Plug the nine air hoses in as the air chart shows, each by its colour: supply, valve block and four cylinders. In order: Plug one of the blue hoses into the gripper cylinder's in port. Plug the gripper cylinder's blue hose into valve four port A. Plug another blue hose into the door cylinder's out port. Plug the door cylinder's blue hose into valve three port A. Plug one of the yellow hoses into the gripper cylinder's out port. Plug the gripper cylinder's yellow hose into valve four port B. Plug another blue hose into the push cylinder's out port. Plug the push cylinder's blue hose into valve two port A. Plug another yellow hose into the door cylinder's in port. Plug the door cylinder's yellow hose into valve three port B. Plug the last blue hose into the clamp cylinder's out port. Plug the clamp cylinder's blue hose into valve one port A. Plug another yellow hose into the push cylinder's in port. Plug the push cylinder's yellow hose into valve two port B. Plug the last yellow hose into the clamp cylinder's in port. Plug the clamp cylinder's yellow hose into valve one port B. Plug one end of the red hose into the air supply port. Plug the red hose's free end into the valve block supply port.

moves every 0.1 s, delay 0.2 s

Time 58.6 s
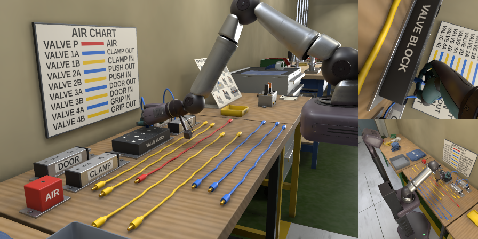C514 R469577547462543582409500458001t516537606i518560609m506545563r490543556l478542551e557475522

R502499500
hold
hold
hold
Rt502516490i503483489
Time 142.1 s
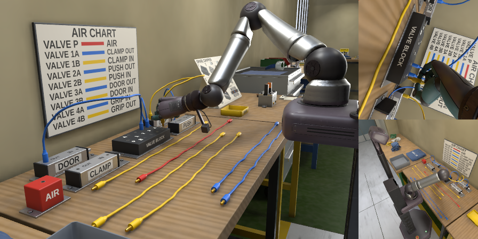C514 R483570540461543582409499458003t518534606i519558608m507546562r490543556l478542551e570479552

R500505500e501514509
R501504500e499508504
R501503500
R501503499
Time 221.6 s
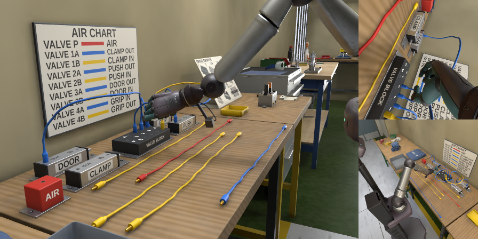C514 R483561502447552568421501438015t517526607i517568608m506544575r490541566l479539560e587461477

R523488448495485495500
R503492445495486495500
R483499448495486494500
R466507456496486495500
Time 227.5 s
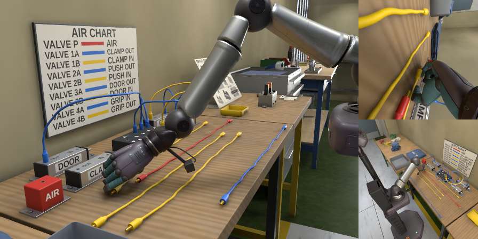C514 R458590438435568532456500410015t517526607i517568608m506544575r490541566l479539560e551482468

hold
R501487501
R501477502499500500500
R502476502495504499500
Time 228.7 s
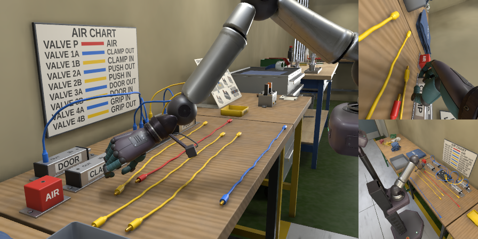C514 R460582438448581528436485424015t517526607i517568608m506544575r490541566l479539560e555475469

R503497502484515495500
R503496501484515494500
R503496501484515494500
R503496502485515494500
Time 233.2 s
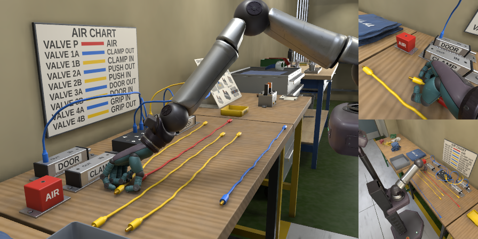C514 R463592432489587453403500524014t517526607i517567608m506543574r490541566l479539560e553485479

Rm499500501
Rm499501502
hold
hold
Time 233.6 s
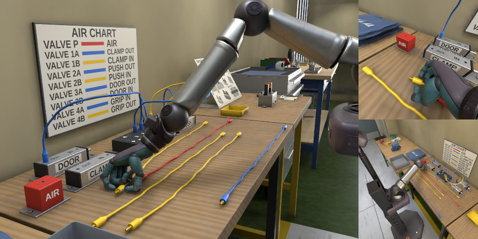C514 R463592432489587453403501524014t517526606i517567608m506543573r490541566l479539560e552485479

hold
hold
Rt500505500i500495500m501500501
hold
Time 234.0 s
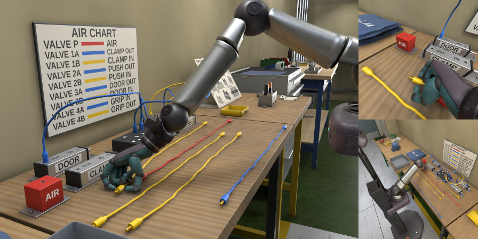C514 R463592432489587453403501524014t517526606i517567608m506543574r490541566l479539560e552485479

hold
Ri501495500
Rt500502500
Ri501495500
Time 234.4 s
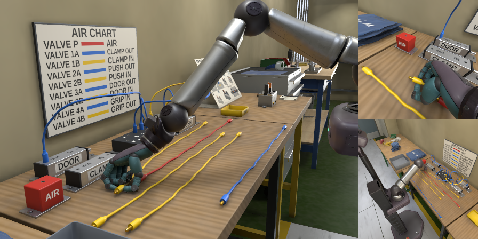C514 R463592432488588453403500524008t518531606i518563608m507543574r490541566l479539560e552485479

Rt500503500i499500500
Rt499500500i499500500
Rt500505497i501494497m500500499r500500498l500500499
R502501500t501511494i503488494m500500497r500500497l501500497
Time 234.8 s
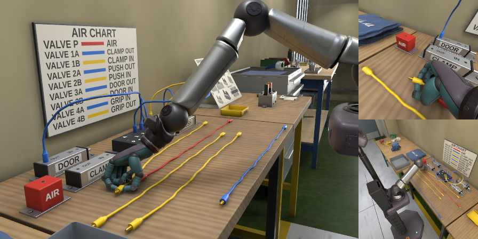C514 R463592432489588453403500524004t518532606i518560608m507543574r490541566l479539560e552485479

Rt501516492i503485491m500500497r500500497
Rm500500497r500500497l501501497
Rt501516492i501485491m500500497r500500497
Ri502485492m500500497r500500497l500500498
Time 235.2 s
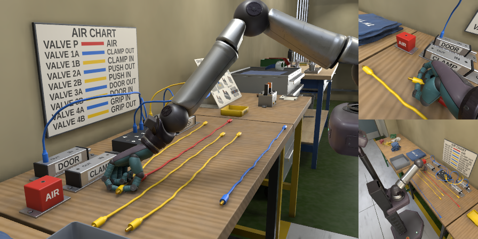C514 R463593431489587453403501524002t518534605i520557607m507543570r490540563l479539557e552485479

R501497501m500500497r500500497l500500498
R501486500m500500497l500500498
R503470497500500501500m500500497r500501497l500501498
R510453487503499502500t502511494i502488493m500500497l500501498
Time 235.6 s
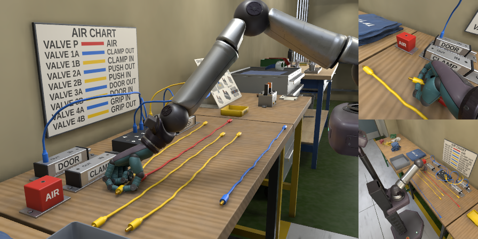C514 R464592431489588453403501524001t517534605i518558607m507543567r490540560l479540554e552485479

R518444475507497502500t502507497i502492496m500501498r500501497l500501498
R525442463511495503500r500501498l500501498
R528444457513494503500t501509496i502490495m500501499
R529449457513494503500t501511494i501489493r500502499
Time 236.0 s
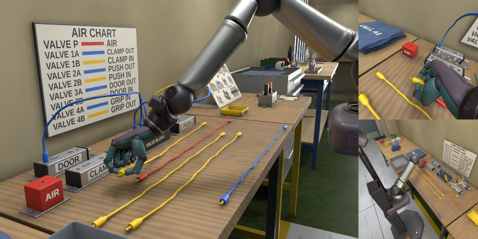C514 R467577426488589457403498522002t518534606i519558608m507544563r490541557l478541552e557472471

R527452459513494503500t502513493i502487492
R523452461512495503500t502514492i503486492
R518449462512495504500t502516491i503485491e554486425
R513446462512495504500
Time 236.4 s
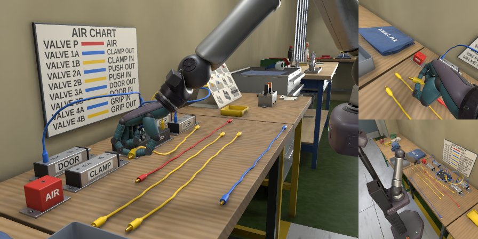C514 R476560412487595470401491514002t518534606i518558607m507545563r490543555l478542551e572456442

R508441463513494504500
R504438461514494503500
R501434460515494504500
R501434460515494504500
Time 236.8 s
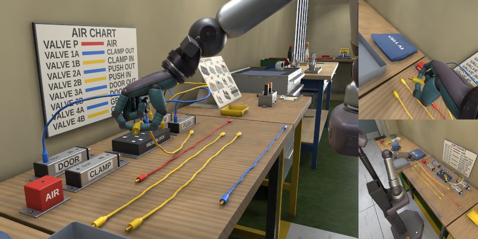C514 R480541399485597483401485506002t517534605i519558607m507545563r490543555l478542551e590452418

R501434461515494504500
R500435462514494504500
R499435462514493504500
R497444472514493504500t502513494i502487493
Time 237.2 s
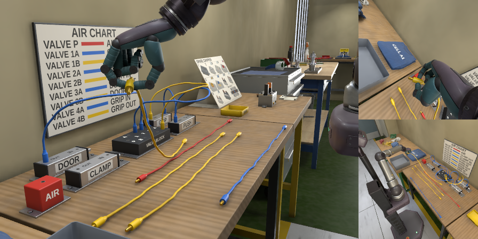C514 R480518385481598500402481495002t517534605i519558607m507545563r490543555l478542551e602454406

R491472499514493504500t502508496i501491495
R485503528514494504500t501507497i501492497
R481527548514494503500
R481538555514494503500t500507497i501492496
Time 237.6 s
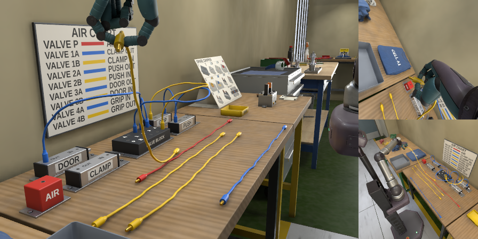C514 R477502379476596515404478484002t518534606i518558607m507545563r490543555l478542551e602457402

R483543556514493504500t501507496i502492495
R484544555514493504500t501508496i502491495
R484544556514493504500t501510495i502490494
R483543557514494504500t501511495i502489494
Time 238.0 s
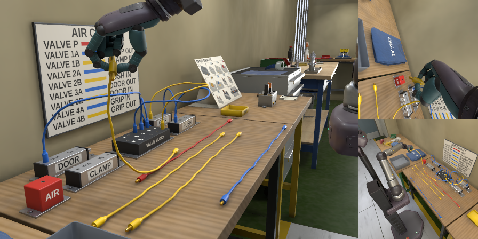C514 R470516398470591529406478473003t518534606i519558608m507545563r490543555l478542551e598457405

R481541558514494504500t501510495i502490494
R478538558514494504500t501512494i502488493
R474534558514493504500t501510495i501490494
R472530559514493504500t502512494i502488494
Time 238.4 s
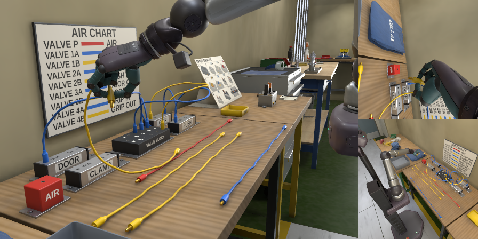C514 R463531419464583542410480462002t517534606i519558607m507545563r490543555l478542551e590458409

R471529560514493504500t502513493i503487493
R470527560514494504500t502515492i503486492
R470528559514494505500t502516491i503485491
R470527559514494505500
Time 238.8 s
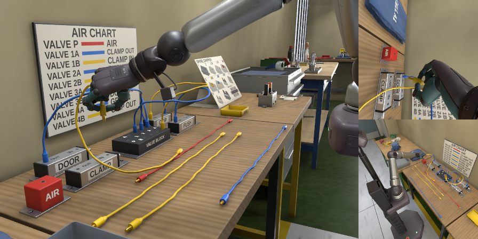C514 R452542440457573552414484451002t517534606i518558607m507545563r490543555l478542551e576462418

R470528560514493504500
R469528559514493504500
R467531557514493504500
R465533552513493504500e464546537
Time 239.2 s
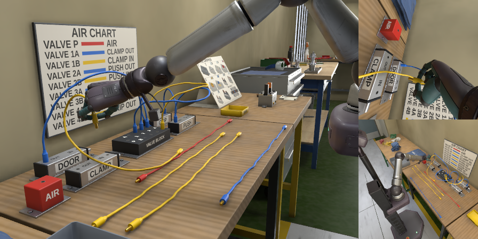C514 R441551461449561561419490443002t517534606i520558607m507545563r490543555l478542551e563471428

R463535543513494504500e467553534
R464533534511494504500e472555530
R471527523509495503500e479550520
R480519514506497502500e486538514
